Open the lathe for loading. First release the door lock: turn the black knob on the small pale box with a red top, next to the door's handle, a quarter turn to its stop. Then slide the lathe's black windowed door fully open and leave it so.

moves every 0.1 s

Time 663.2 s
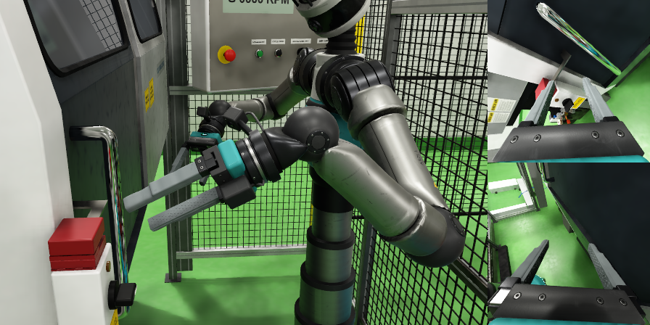C519 R468600504468557424409505542080e528570603 L469562378410544491526568568056e573579398

L490487520517495497500
L490488520517495497500
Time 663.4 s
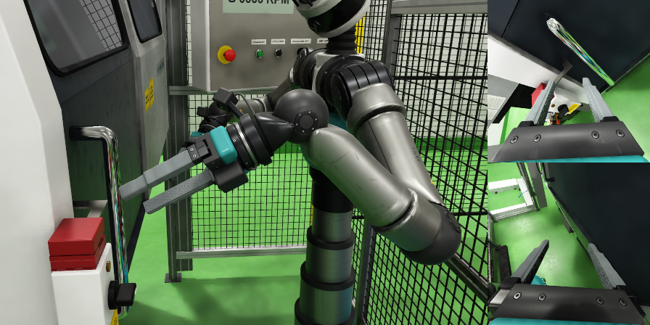C519 R468600504468557424409505542080e528570603 L466559382412547493525558577056e570577395

L490489518518495497500
L490490517518496497500
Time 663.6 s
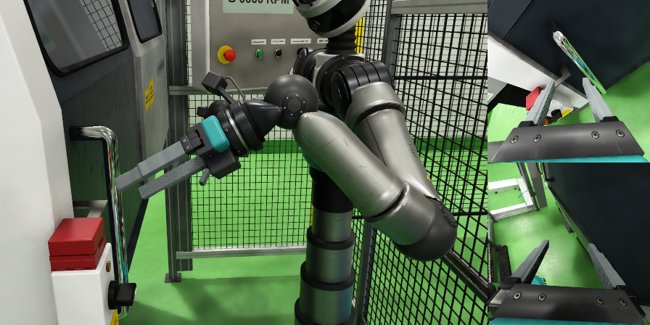C519 R468600504468557424409505542080e528570603 L464557386413549497523546586056e566573392

L489491516517496496500
L489493514517496496500
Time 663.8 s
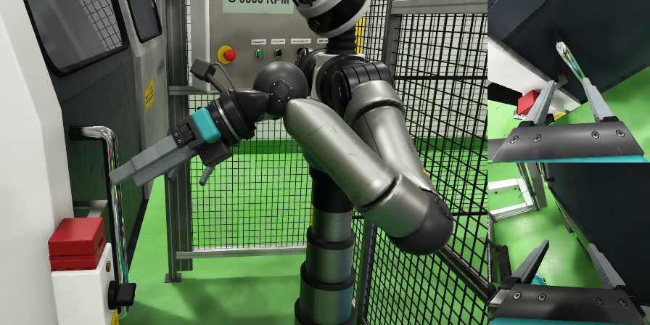C519 R468600504468557424409505542080e528570603 L462555390415552501522534591056e563570389

L489495513518497496500
L488497511518498495500
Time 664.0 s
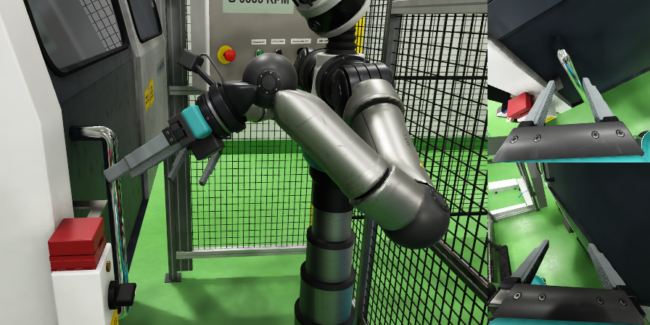C519 R468600504468557424409505542080e528570603 L459554392417555506521520596056e561566387

L489499509516498495500
L490501508514498496500
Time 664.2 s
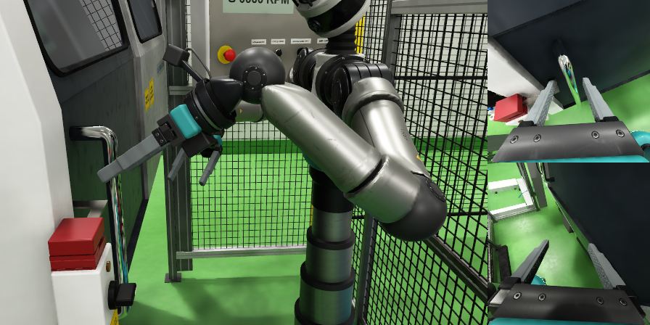C519 R468600504468557424409505542080e528570603 L457554394419557512520508598056e558562386

L490502506510499497488
L488503504506500499500
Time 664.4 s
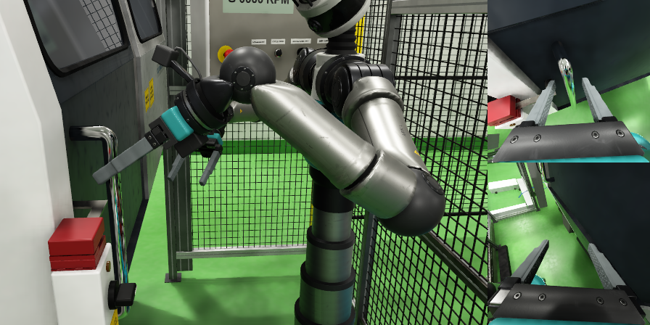C519 R468600504468557424409505542080e528570603 L454554395420558515519501598049e557560385

L489503503502500500462
L493501502
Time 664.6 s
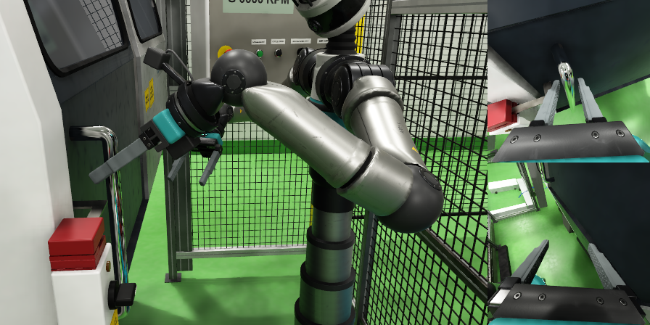C519 R468600504468557424409505542080e528570603 L452555396420558516519500598031e556558384

L498500501500500500500
hold
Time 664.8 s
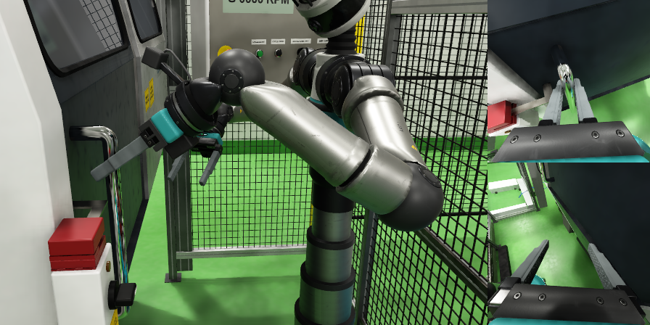C519 R468600504468557424409505542080e528570603 L452555396420558516519500598020e556558384

hold
L499500506
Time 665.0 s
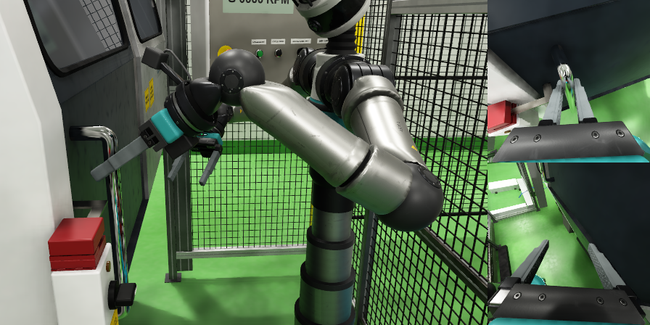C519 R468600504468557424409505542080e528570603 L452555396420558516519500598020e556558384

L499501514500501500494
L498501527500503500500
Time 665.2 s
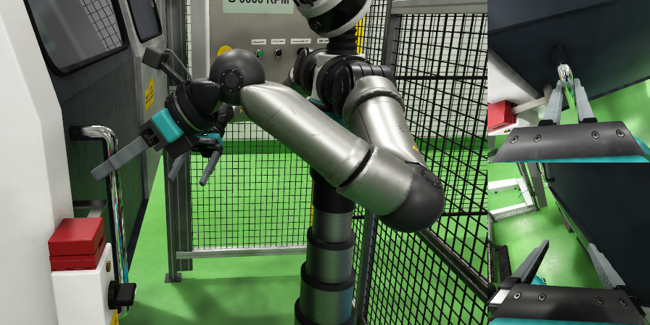C519 R468600503468557425409505542080e528570603 L452555397420558515518500598020e556557384

L497501541500504500500
L496501556500506500500
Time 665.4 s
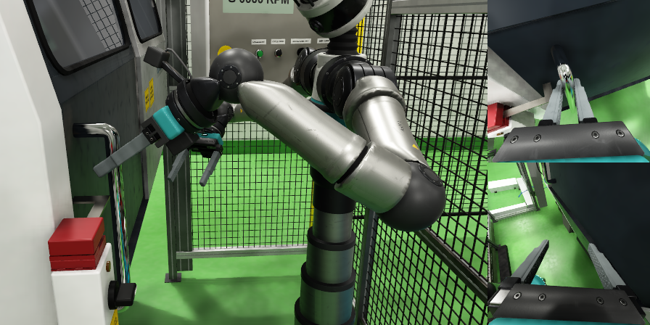C519 R468600503468557425409505542080e528570603 L451555403420558515519500598020e555556383

L495501565500507499500e489484496
L495501565500506499500e483484497
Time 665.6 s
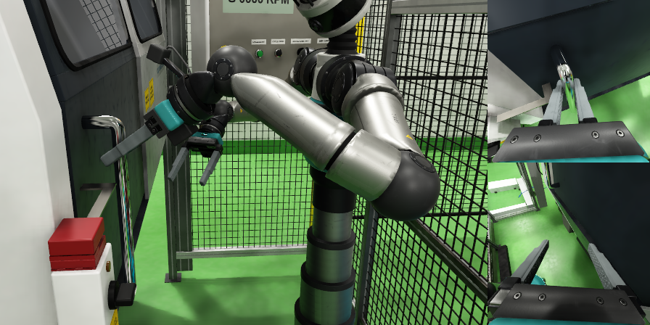C519 R468600504468557424409505542080e528570603 L450555416421558519523500597020e553553383

L496502559500505500500e475496502
L496502555500505500500
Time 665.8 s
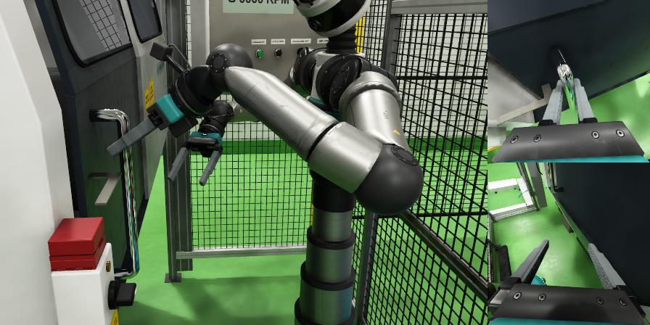C519 R468600504468557424409505542080e528570603 L449555427421558520525500597020e548551383

L496502556500505499500
L496502561500506499500
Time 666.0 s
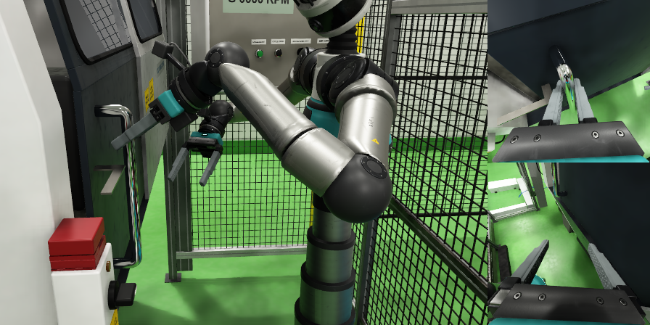C519 R468600504468557425409505542080e528570603 L448555437422559521526500597020e539555385

L495502565500507500500
L495502567501507500500
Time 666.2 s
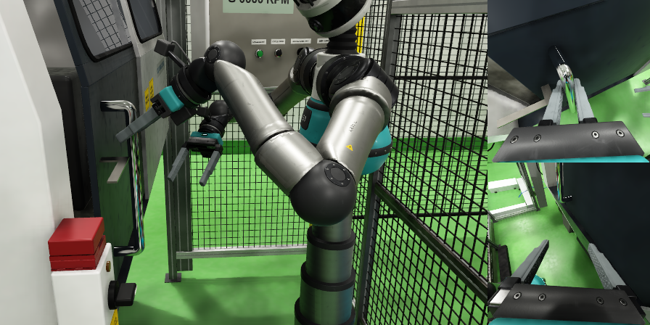C519 R468600504468557425409505542080e528570603 L447555449422558524529500596020e529558390

L495502566500506499500
L495502563500506499500
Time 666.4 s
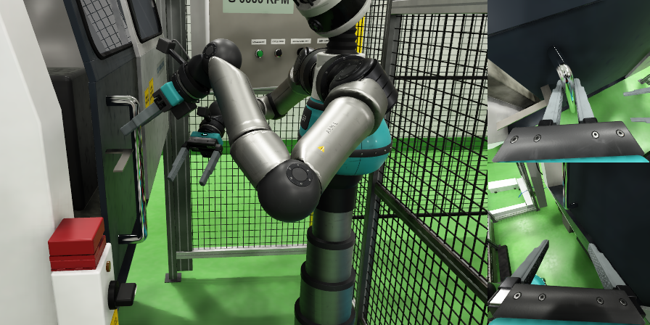C519 R468600504468557425409505542080e528570603 L446555461423559525532500595020e518561397

L495502561500506500500
L495502561500505500500
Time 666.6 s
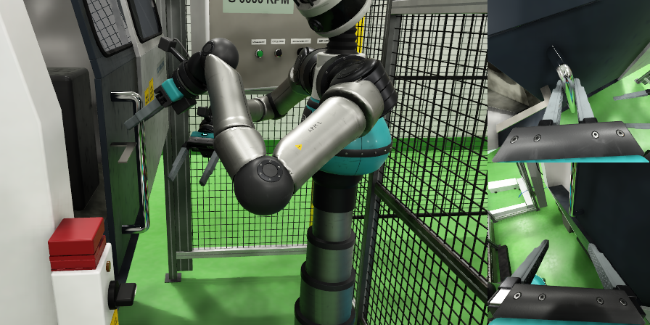C519 R468600504468557425409505542080e528570603 L445554473424559527534500594020e510562405

L495502562500506499500
L495502563500506499500
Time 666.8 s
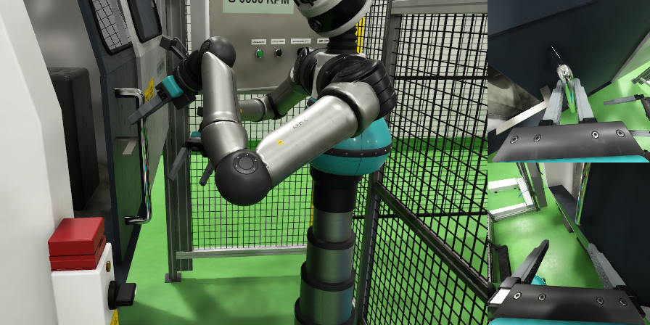C519 R468600504468557425409505542080e528570603 L444555484425559529536500593020e502562413

L495502563500506499500
L495502562
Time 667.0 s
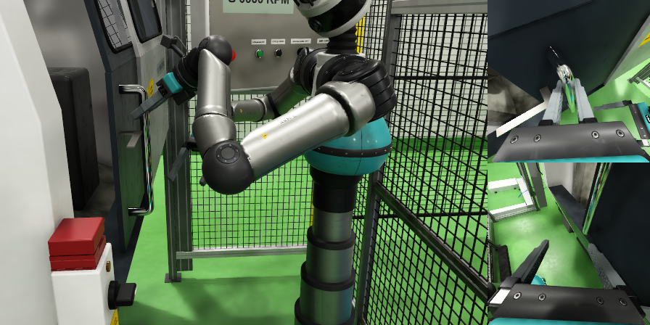C519 R468600504468557425409505542080e528570603 L443555496426560531539500592020e496561423

L495502561501505500500
L495502561501506500500e483487537
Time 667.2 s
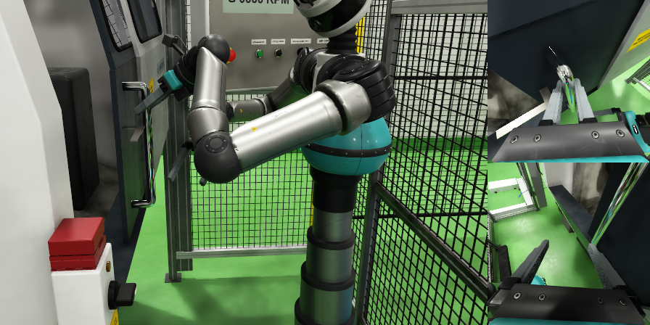C519 R468600504468557425409505542080e528570603 L442555508426559532541501591020e492560432

L495502561501506499500e485483537
L495502559
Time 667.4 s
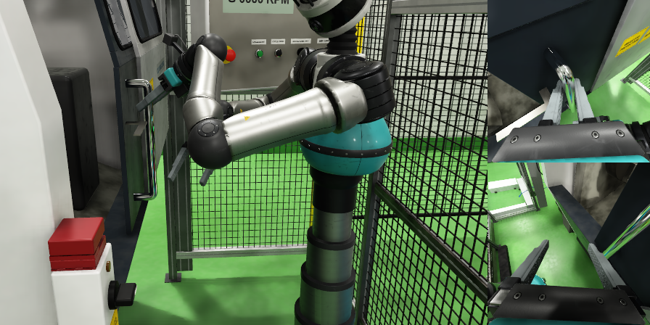C519 R468600504468557425409505542080e528570603 L441555519428560534543500590020e488556439

L496502557501504500500
L496502551501505500500
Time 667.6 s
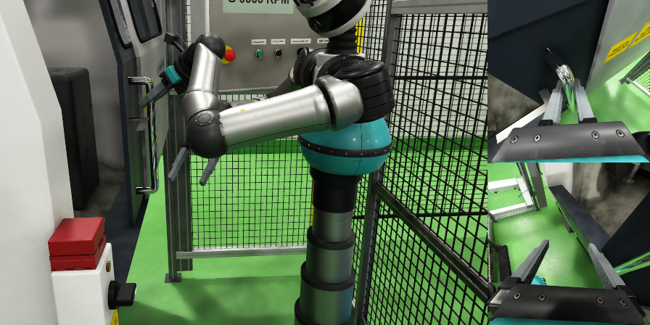C519 R468600504468557424409505542080e528570603 L440555530428560535545501590020e487554448

L497502544
L498501535501503500500
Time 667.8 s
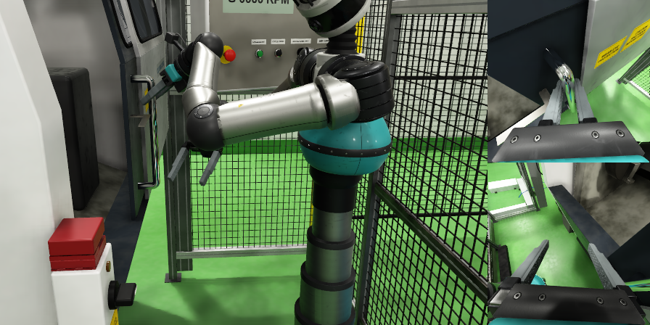C519 R468600504468557424409505542080e528570603 L439555538429560537546501589020e486552455

L498501528e499492517
L499501520e498488509
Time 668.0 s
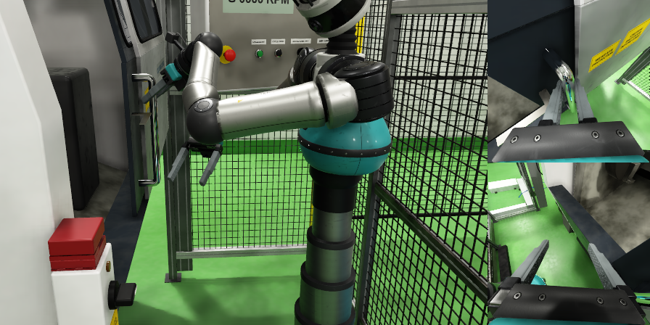C519 R468600504468557424409505542080e528570603 L439555542429560537547501588020e486550459

L499501515500502499500e499491506
L500501510e500497505
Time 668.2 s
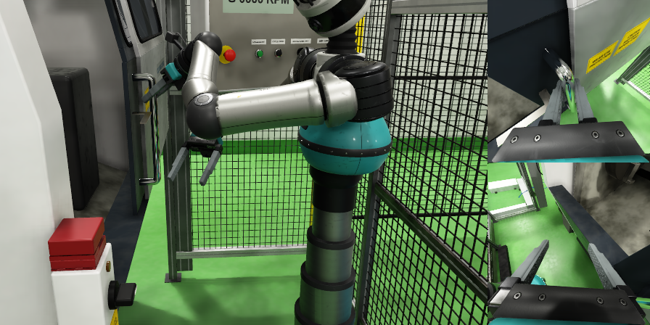C519 R468600504468557424409505542080e528570603 L439555544430560537547501588020e485548460

Le500499501
L500501506501501500500
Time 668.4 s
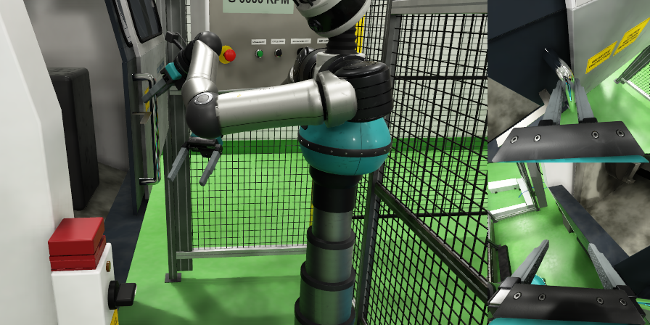C519 R468600504468557424409505542080e528570603 L439555544430561537547501588020e485548460

hold
hold
L500501508
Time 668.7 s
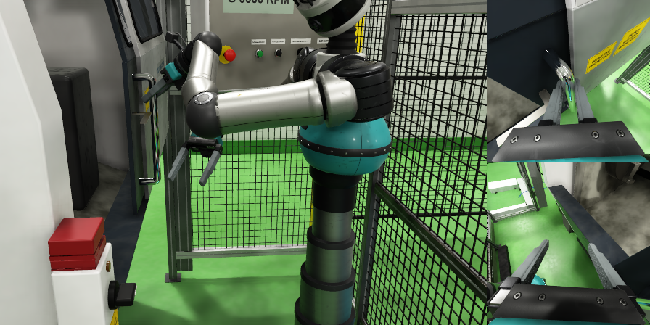C519 R468600504468557424409505542080e528570603 L439555544430560537547501588020e485547460

L500501510
L500501512
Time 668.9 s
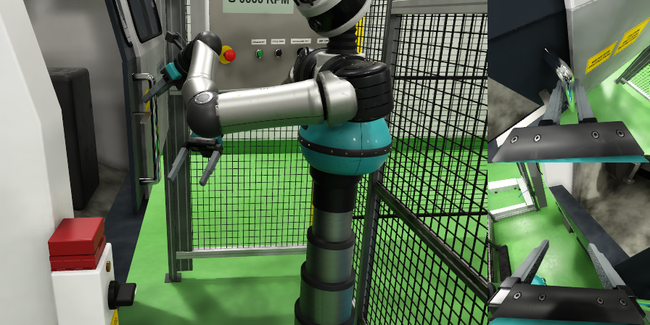C519 R468600504468557424409505542080e528570603 L439555545430560537547501588020e485547461

L499501514
L499501514e500496506
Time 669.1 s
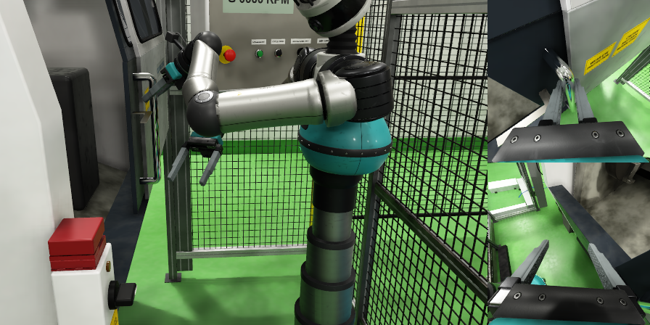C519 R468600504468557424409505542080e528570603 L438555546430560537547501588020e486547462

L499501514501502500500e499493504
L500501513e500495505
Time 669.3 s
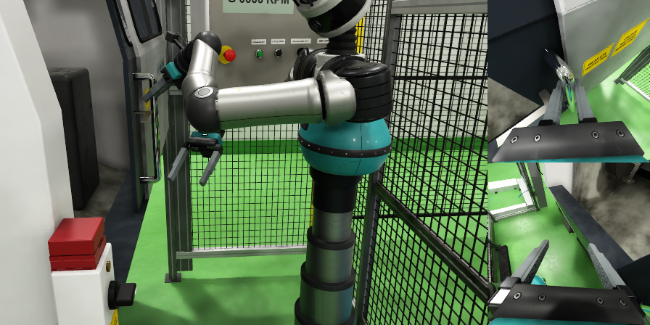C519 R468600504468557424409505542080e528570603 L438555548430560538548501588020e485545463

L500501512e500495505
L500501513e500495505
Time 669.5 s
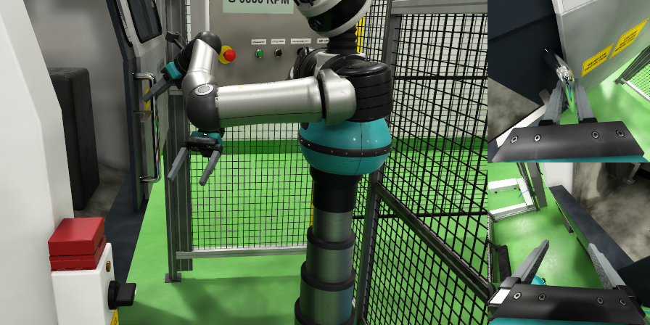C519 R468600504468557425409505542080e528570603 L438555548430560537547501588020e485544463

L499501515e500495506
L500501503500501500500e500502498
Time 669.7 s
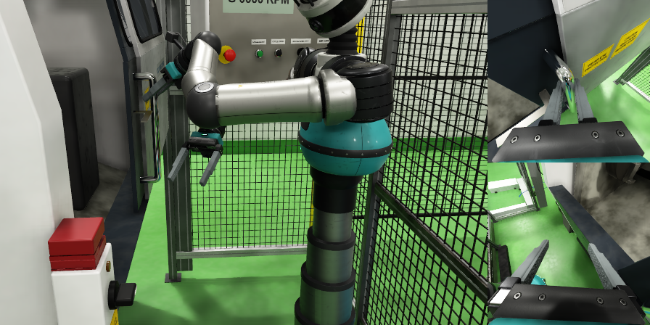C519 R468600504468557424409505542080e528570603 L438555548429560537547501588020e485543463

hold
hold
